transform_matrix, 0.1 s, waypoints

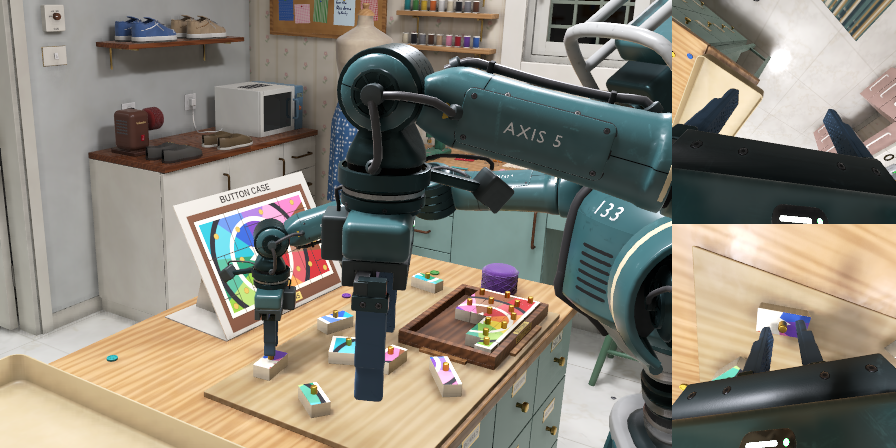R 625 -261 926, 0 0 -100, 12 -99 0, 30. L 372 451 1290, 0 0 -100, 0 100 0, 110. Base. Camera 328 1016 1569, 13 -95 -30, -99 -15 2
right matrix: 0.993 0.117 0.002 0.625 0.117 -0.993 0.002 -0.261 0.003 -0.002 -1.000 0.926; gripper: 0.030
left matrix: -1.000 -0.002 0.001 0.372 -0.002 1.000 0.000 0.451 -0.001 0.000 -1.000 1.290; gripper: 0.110
base: 0.000 0.000 0.000

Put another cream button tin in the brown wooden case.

right matrix: 0.992 0.123 0.009 0.626 0.123 -0.992 0.002 -0.261 0.009 -0.001 -1.000 0.912; gripper: 0.000
left matrix: -1.000 -0.002 0.001 0.372 -0.002 1.000 0.000 0.451 -0.001 0.000 -1.000 1.289
